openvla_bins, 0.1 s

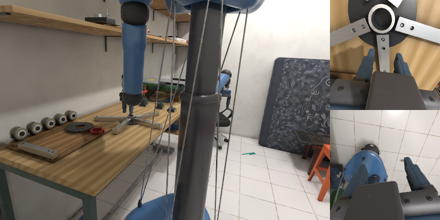R 409 -29 1415, -5 96 28, 100 6 -1, 76. L -247 11 1298, -5 96 29, 90 17 -39, 42. Base. Camera 483, 5 -96 -29

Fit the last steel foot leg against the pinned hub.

128 128 128 128 128 128 206 116 133 110 129 111 123 113 128 128 128
